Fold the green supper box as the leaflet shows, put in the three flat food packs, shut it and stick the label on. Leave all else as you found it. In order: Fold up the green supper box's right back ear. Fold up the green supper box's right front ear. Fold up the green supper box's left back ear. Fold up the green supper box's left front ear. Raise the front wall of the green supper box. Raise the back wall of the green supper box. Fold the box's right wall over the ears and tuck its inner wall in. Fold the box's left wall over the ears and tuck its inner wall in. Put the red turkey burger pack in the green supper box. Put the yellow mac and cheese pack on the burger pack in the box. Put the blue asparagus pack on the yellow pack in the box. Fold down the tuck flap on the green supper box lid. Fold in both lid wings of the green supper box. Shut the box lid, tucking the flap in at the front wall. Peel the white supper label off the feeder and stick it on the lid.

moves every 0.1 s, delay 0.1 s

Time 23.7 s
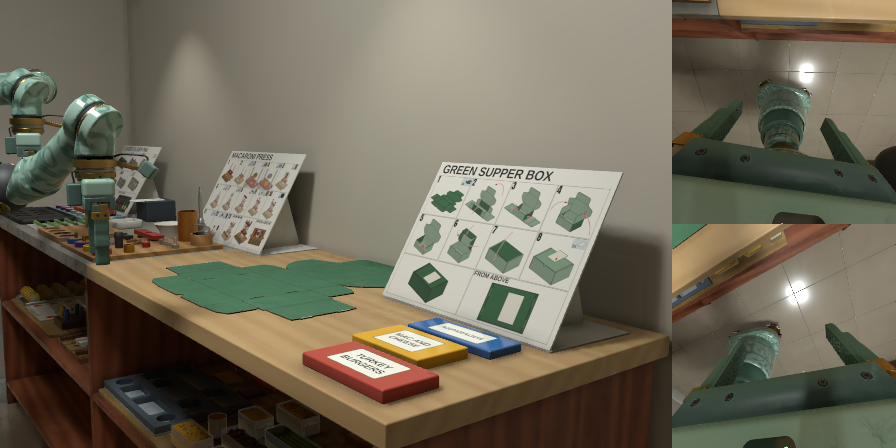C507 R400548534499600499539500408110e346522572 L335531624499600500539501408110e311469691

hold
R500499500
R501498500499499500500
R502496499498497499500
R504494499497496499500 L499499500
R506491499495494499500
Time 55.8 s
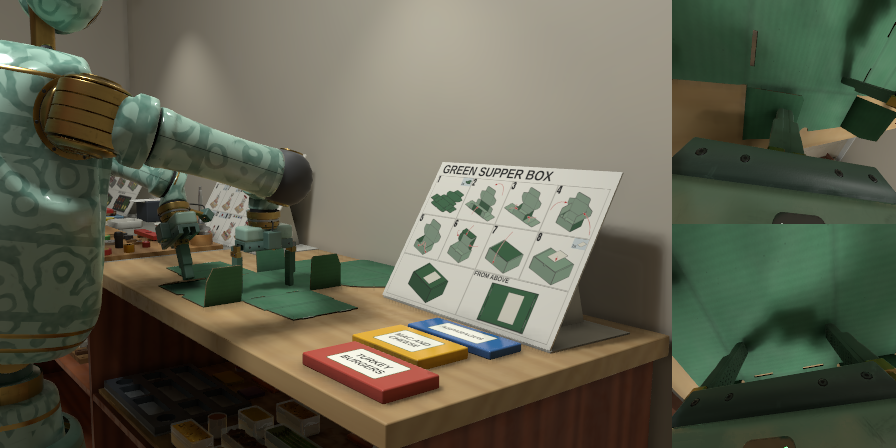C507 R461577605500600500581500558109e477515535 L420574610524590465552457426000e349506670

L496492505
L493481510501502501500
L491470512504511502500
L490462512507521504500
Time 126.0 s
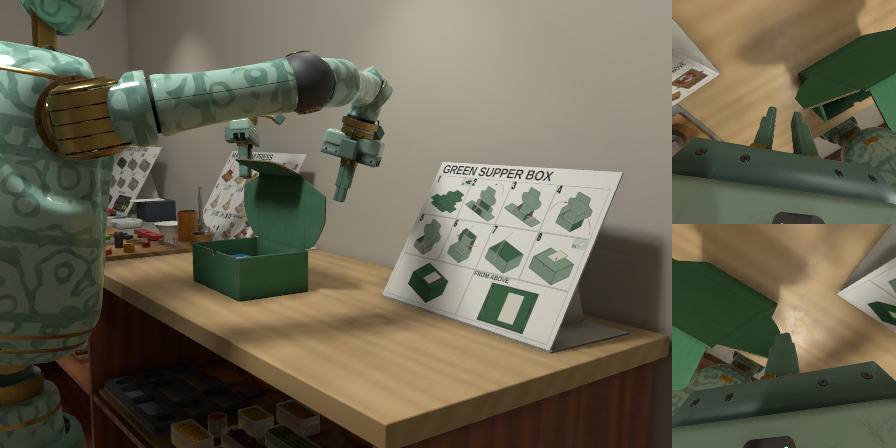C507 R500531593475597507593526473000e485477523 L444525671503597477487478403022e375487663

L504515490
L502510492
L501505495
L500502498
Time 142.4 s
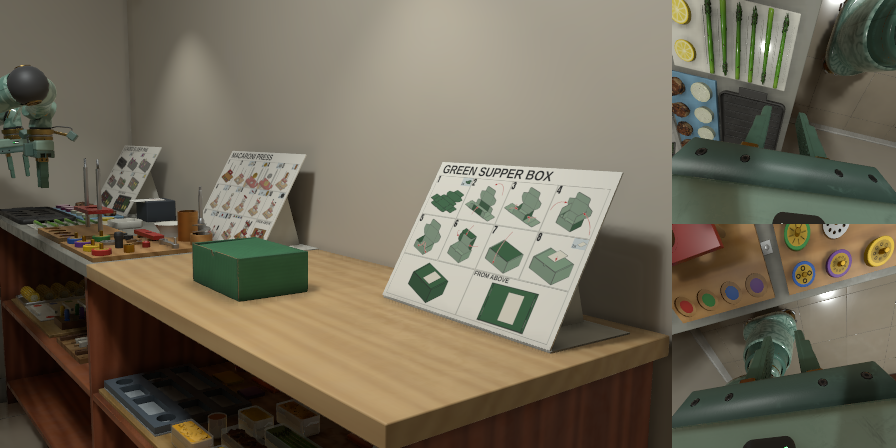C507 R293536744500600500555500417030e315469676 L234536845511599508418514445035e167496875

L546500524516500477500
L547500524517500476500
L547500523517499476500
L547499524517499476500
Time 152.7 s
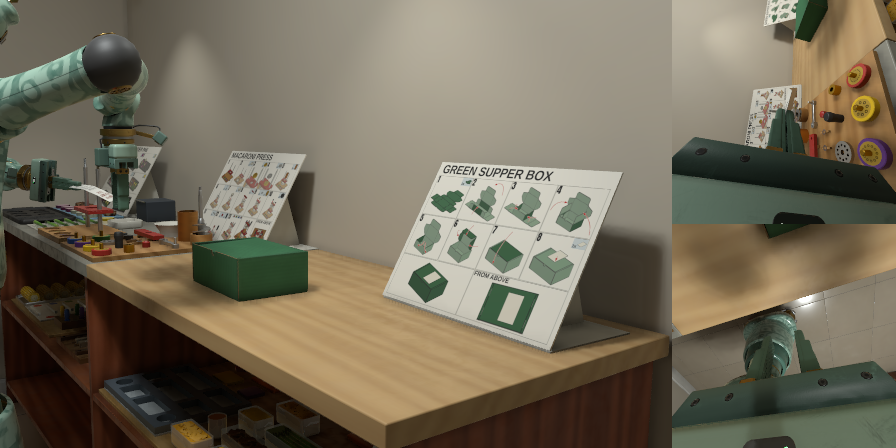C507 R388536608500600500552500415030e409469536 L328533714597514479486599503000e226475724

B501440498
B501443498
B501446498
B500448498
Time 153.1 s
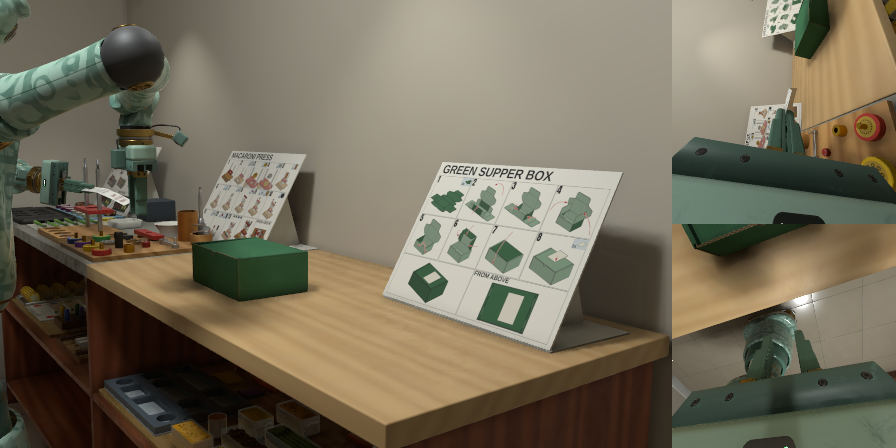C507 R405536582500600500551500414030e423469513 L346533689597514479486599503000e241475703

B500450498
B501453499
B501456499
B501460499
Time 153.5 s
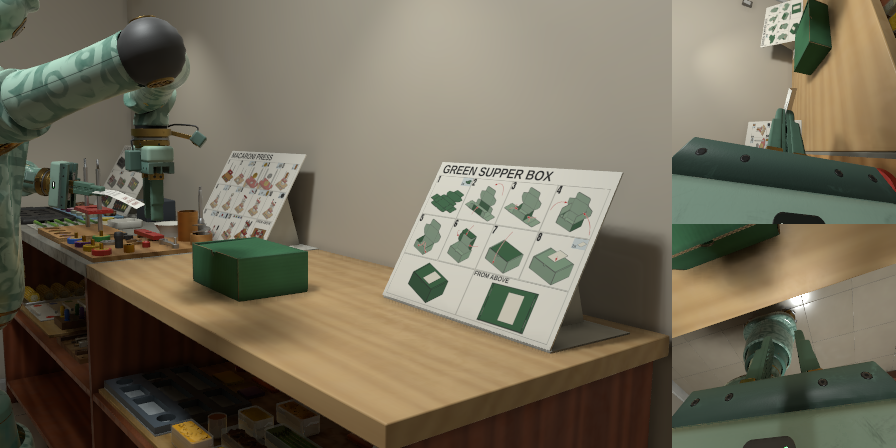C507 R417536564500600500551500414030e435469495 L359533671597514478486599503000e254475685

B500463498
B500467498
B500470499
B501474500
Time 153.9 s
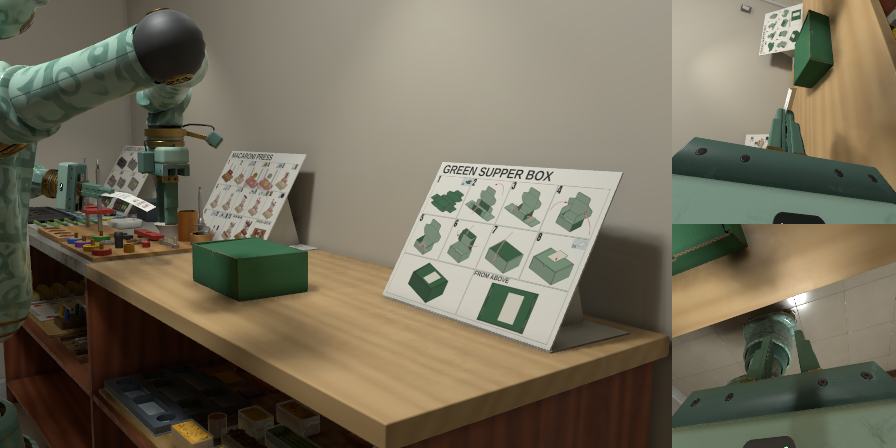C507 R426536550500600500550500414030e444469480 L368533657596514478486599503000e264475671

B501478499
B500482499
B500485500
B500489500
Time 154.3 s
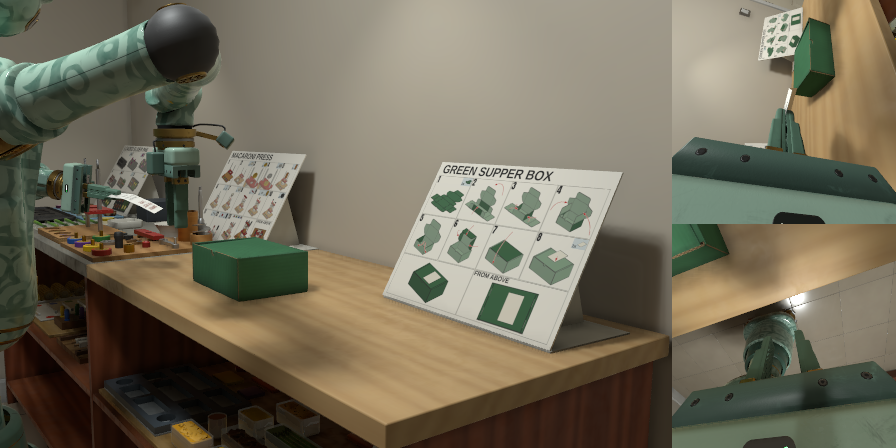C507 R432536541500600500550500414030e449469472 L374533649596514477486599503000e269475663

B500494500
hold
hold
hold
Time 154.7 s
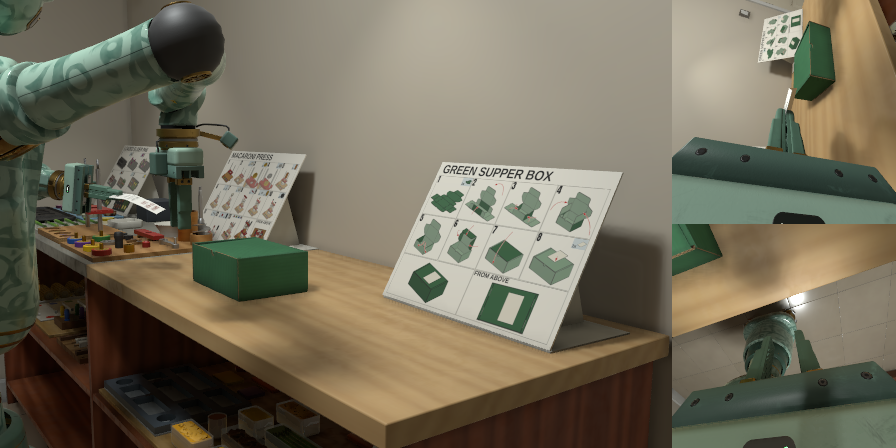C507 R433536539500600500550500414030e451469469 L376533646596514477486599503000e271475661

hold
R501500501 L502499499
R506500511 L513499499
R513500523500499500500 L527500499
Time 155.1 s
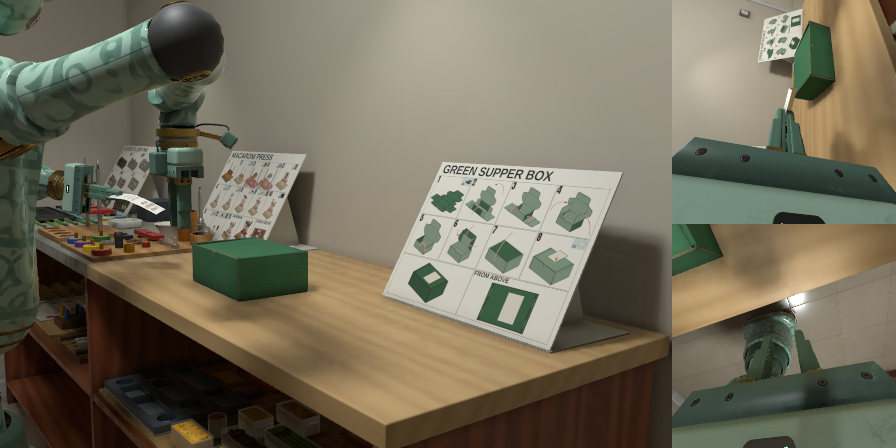C507 R433536539500600500550500414030e451469470 L376533646596514477486599503000e271475661

R520501534 L540500499
R523501539500499500500 L547500498500499500500
R520500535 L542499497500497500500
R516500527501499500500 L533499496500495500500
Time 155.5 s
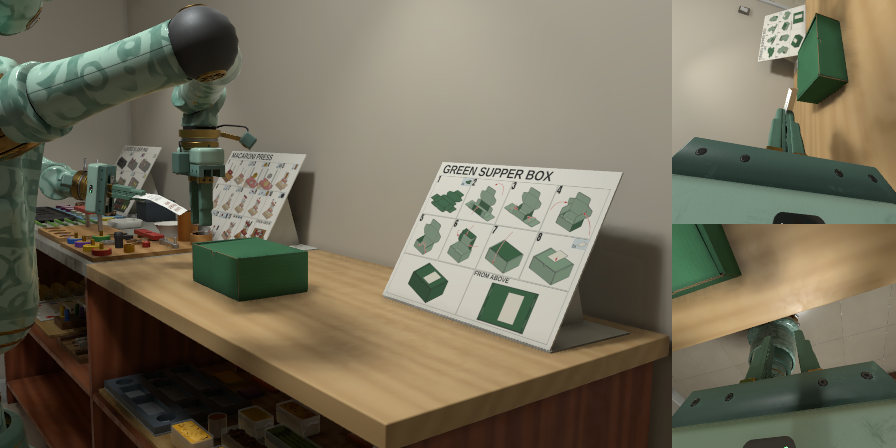C507 R441536552500600500551500414030e455468482 L392533645596514477487599503000e277490667

R514500523 L527499495500494500500
R514500523501499500500 L526499494500494500500
R514500524 L527501492500493501500
R514500525500499499500 L529502490500492501500
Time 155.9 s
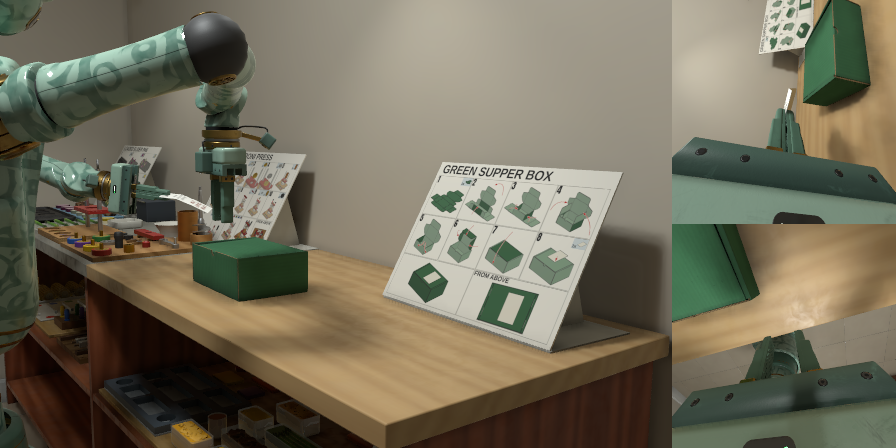C507 R448537563499600500553500415030e456469492 L405533643598513485487599502000e285503670

R515500526 L529503488500492501500e537520508
R519500532501499500500 L533505482500490501500
R523501539501498500500 L538506474500487501500
R526501543 L539508467499485502500
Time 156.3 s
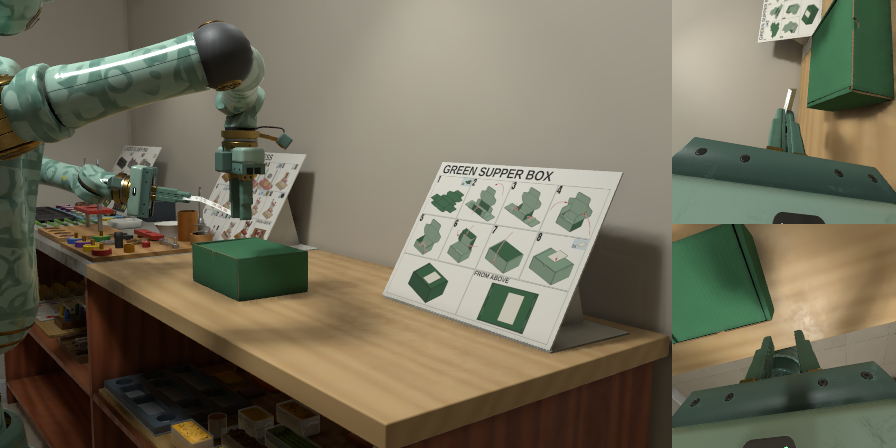C507 R455537575500600500554500416030e456470504 L419534637599514497486599500000e302514673

R526501543 L536508462499485501500
R523500539501499499500 L532508459500485501500e568547465
R519500533 L531508459500485501500
R515500526 L527507461499487501500
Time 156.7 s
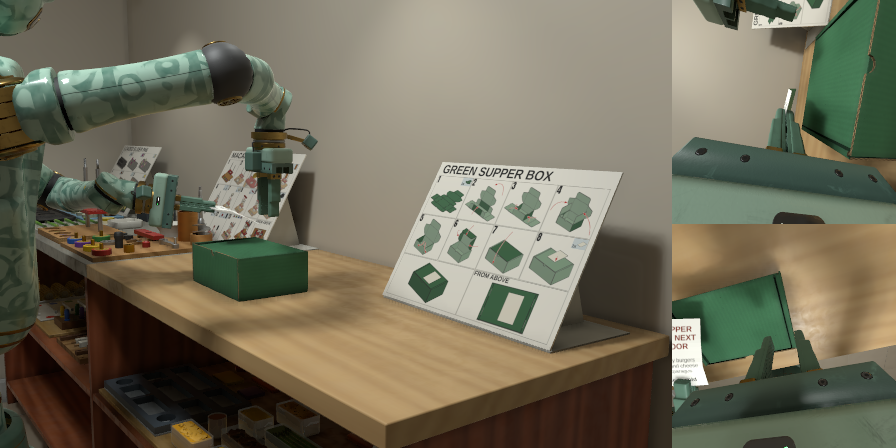C507 R466538593499600499555500417030e454475522 L435538621597516518484599497000e332533663

R511500519 L523506467499489500500
R506499511 L517504475499491500500
L512503482500493500500
L507502489
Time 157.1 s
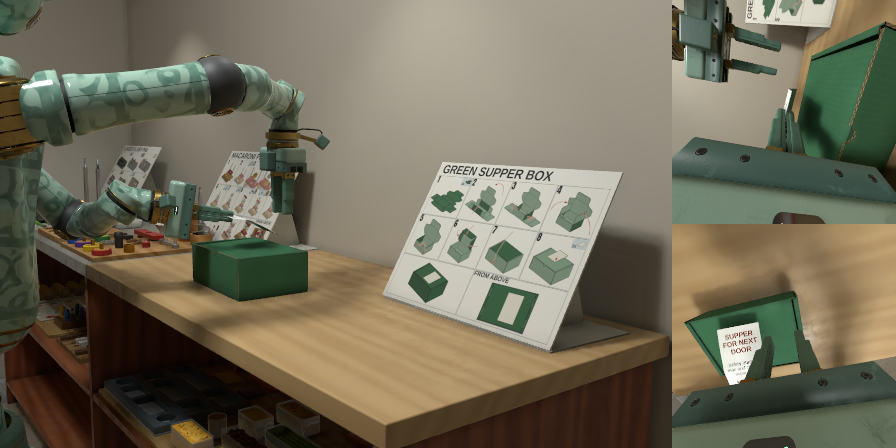C507 R471538602499600500556500417030e450478533 L445541607593517533484598494000e350547643

L502500496500499500500
hold
hold
hold
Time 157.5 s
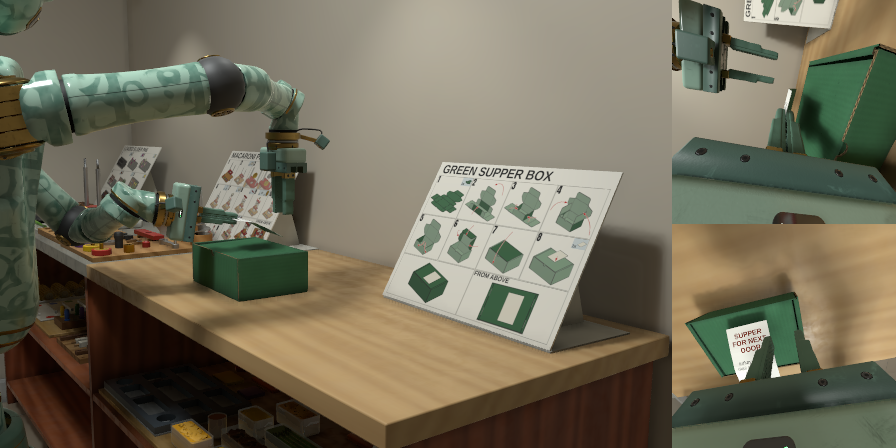C507 R471538602500600500556500417030e450478533 L447541604591518536484598494000e353548638

R492512513 L502508498e501499502
R485524527 L503515496
R482529530 L500518497
R483527524 L496518497
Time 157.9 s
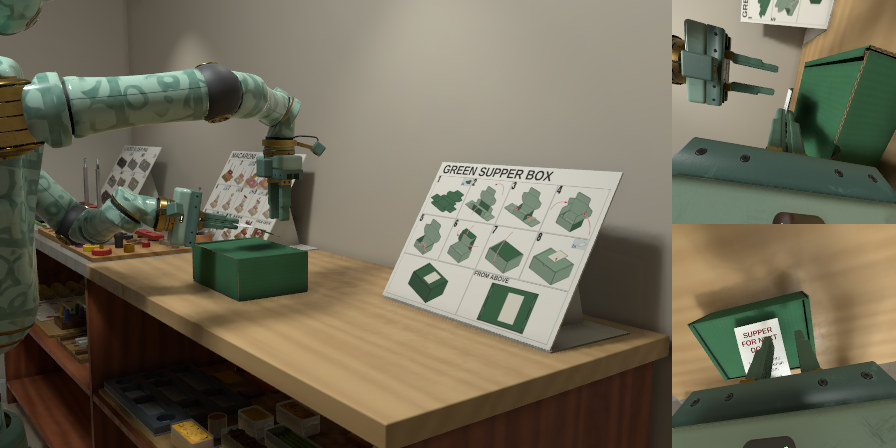C507 R468543607500600500555500417030e447482539 L448545603591518536484598494000e353549638

R489524513 L495518495500501499500
R496521505 L496516496
R500517501 L498510499
R500512499
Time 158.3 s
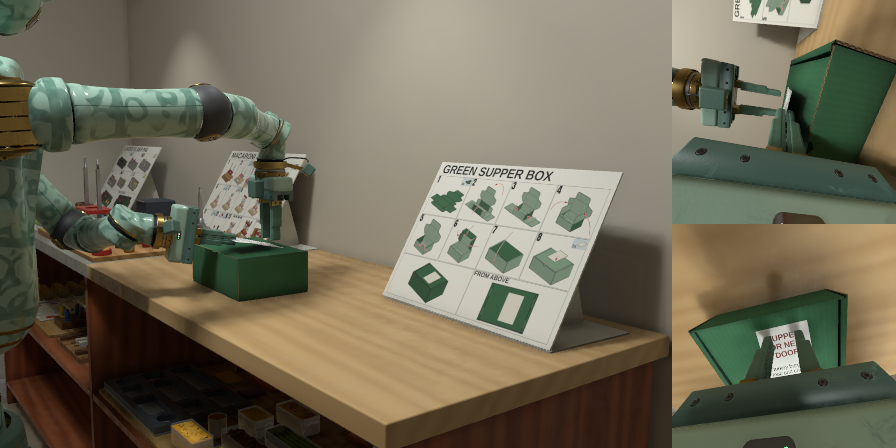C507 R464554614500600500556500417030e443489546 L446552602592517536485599494000e350551637

R500506499
hold
hold
L500498499500500501512
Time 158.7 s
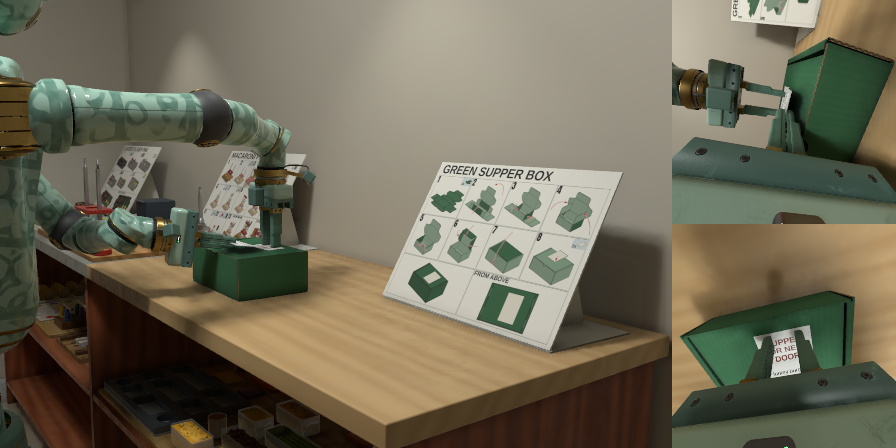C507 R464557614500600500556500417030e443491546 L446553602592517536485599494000e350551638

hold
L499497500
L499497500
hold
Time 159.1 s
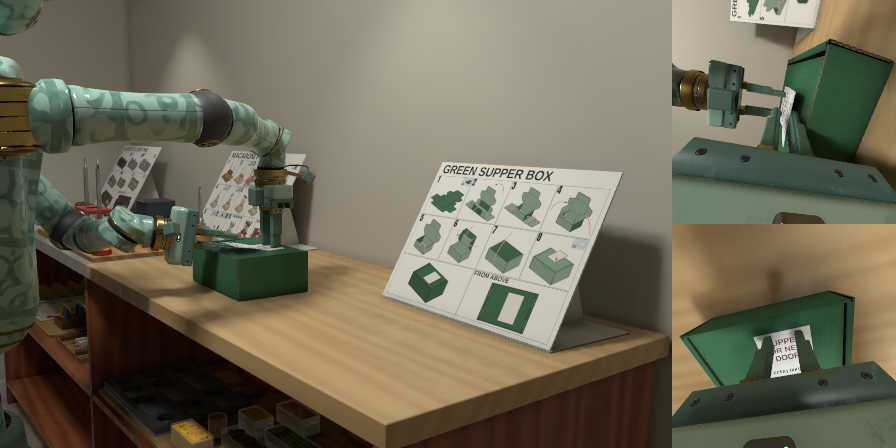C507 R464557614500600500556500417030e443491546 L446553602592518535484598493012e350551637

L498498498
L494498496
L490498493
L485499490e495505496
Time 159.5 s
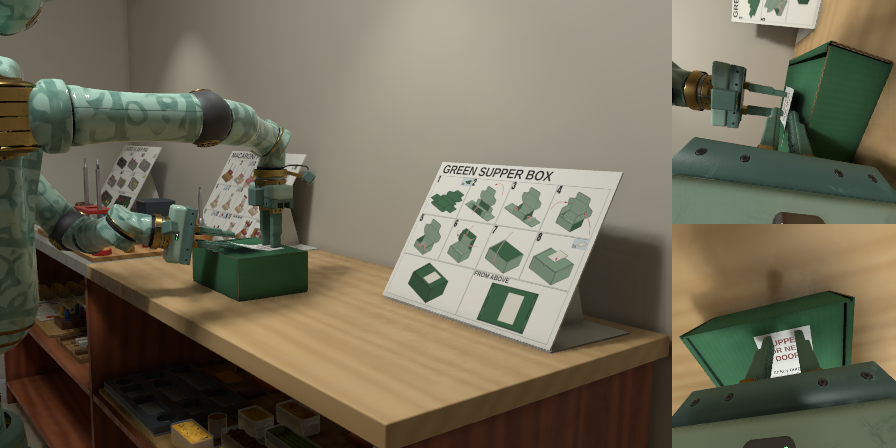C507 R464557614500600500556500417030e443491546 L445552601592518535484598494012e350551637

R499501499 L481498490e492505498
R495497496 L480499503500505499500e483496519
R489493492 L480499519500512499500e473480545
R481493488 L475498533501518499500e459460565
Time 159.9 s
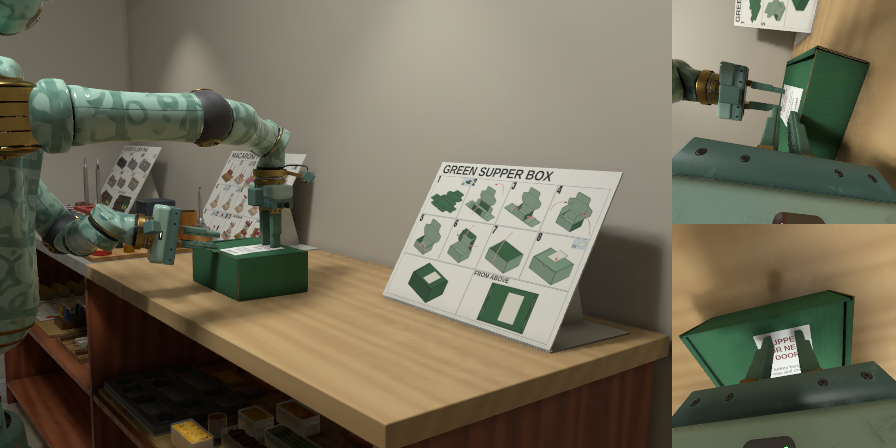C507 R463557614500600500556500417030e443490545 L438551599593517533484599494012e345552639

R476498484 L470497541501522498500e445444570
R483506488 L467496544500524498500e435436560
R493510494 L468497543500524498500e432438542
R496502497 L471497539500522499500
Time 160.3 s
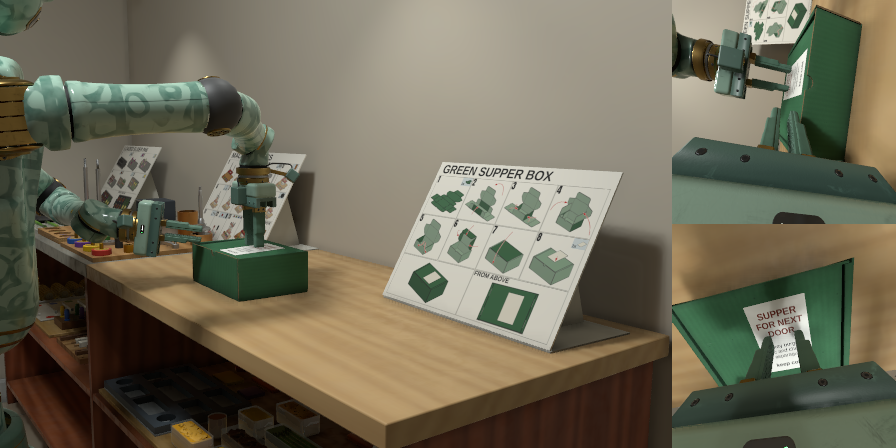C507 R456556609500600501556500417030e448486538 L426551615599515504485599499012e324531666

R493493494 L475498533501519499500
R484493488 L480499525501514500500
R477498484e506488488 L485501517501510501500
R484506488 L493501509
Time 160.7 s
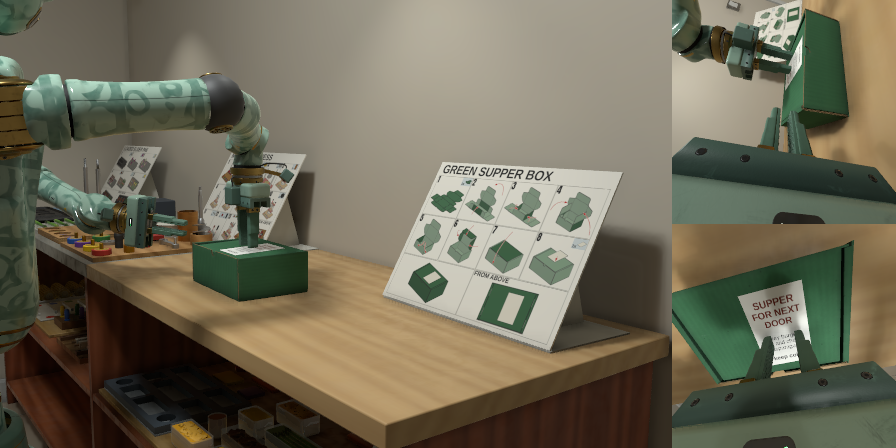C507 R452555606500600500556500417030e449484535 L415550629596513477487599503012e302516672

R494509495 L498501504
R500497498
R502481497
R507469490
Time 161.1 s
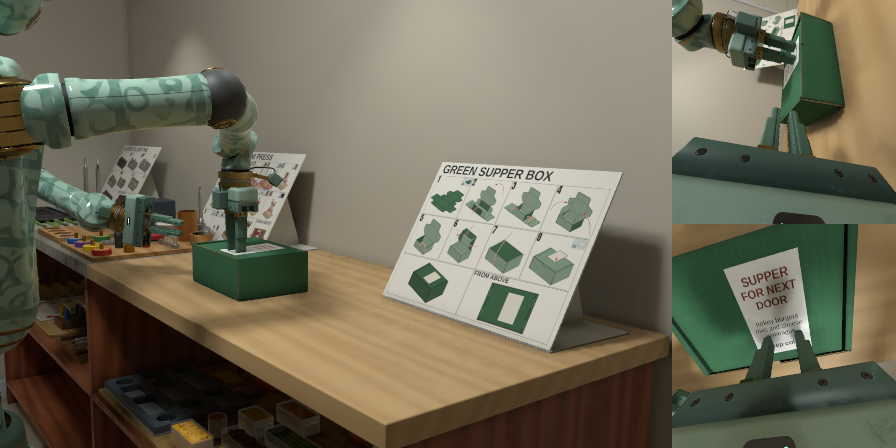C507 R447556603500600500556500417030e451483532 L413550632595514473487599503012e299515672

R512464481
R518469472
R522477467
R524482465
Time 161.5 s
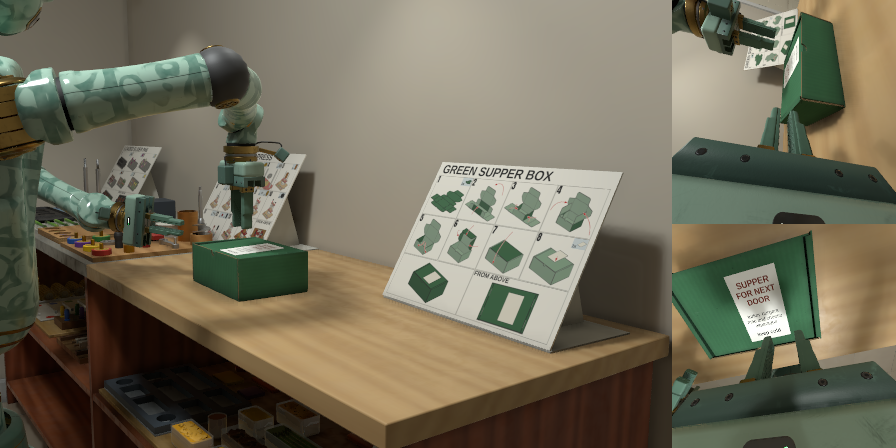C507 R452543595500600501556500417030e453475524 L413550632595514473487599503012e299515672

R524484465
R521485468
R517488473
R513491480
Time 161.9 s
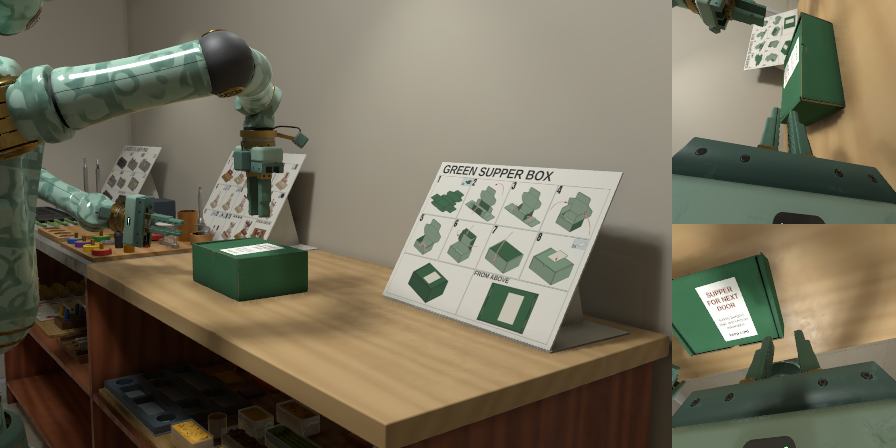C507 R461537582500600501556501417030e456471508 L413550632595514473487599503012e299515672

R509494486
R505496492
hold
hold
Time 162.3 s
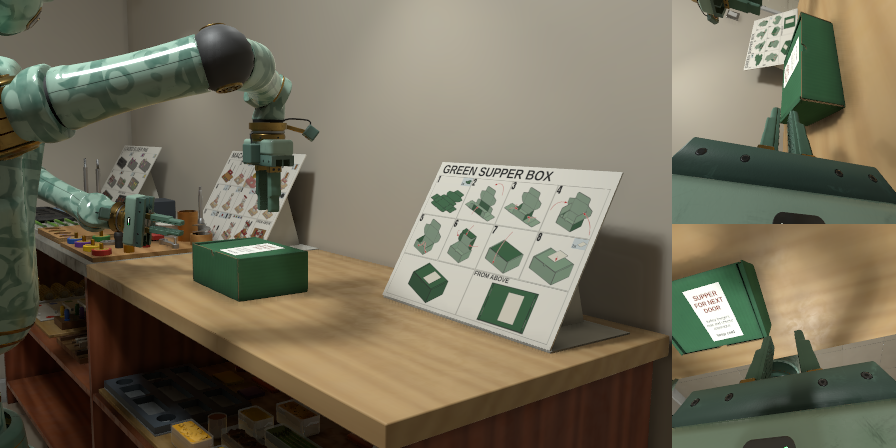C507 R467533574500600500556500417030e457470502 L413550632595514473487599504012e299515672

hold
hold
R499500500500500500530 L484487508500501500540
L469476516500501500540
L465475517500500500540
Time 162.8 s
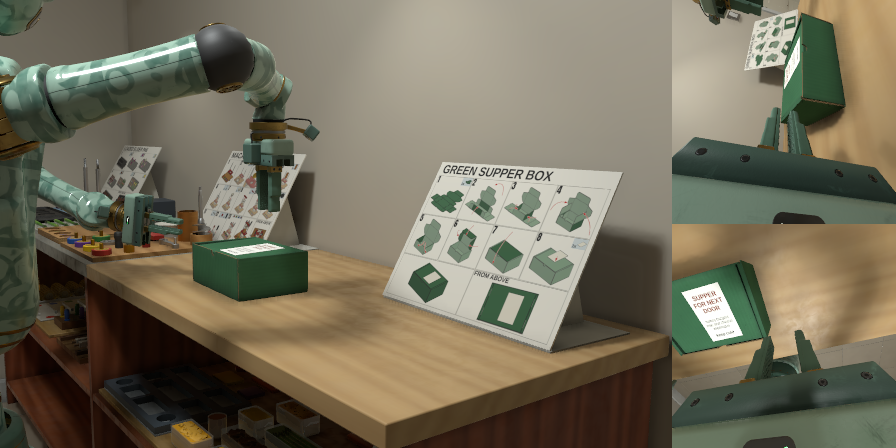C507 R467533574500600500556500417044e457470502 L411548634595513473487599504014e296512672

L472478514500500500515
R501500499 L484487508
hold
hold
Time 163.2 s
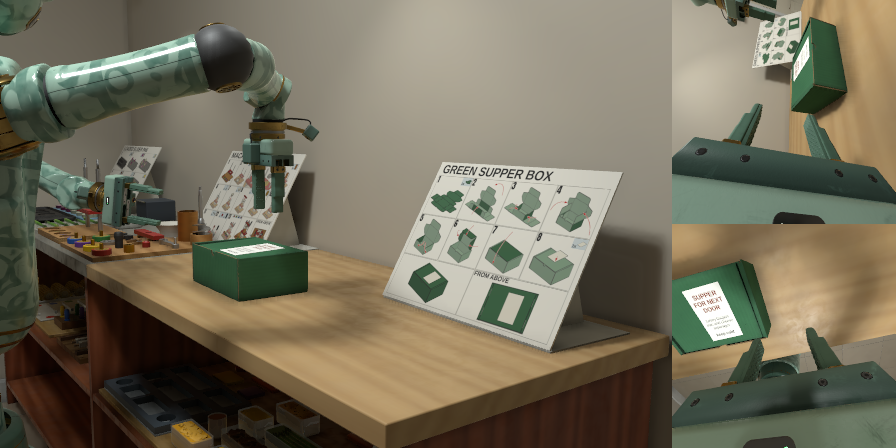C507 R467533574500600500556500417060e457470502 L399539640595514473486599504060e284500670

hold
hold
hold
hold
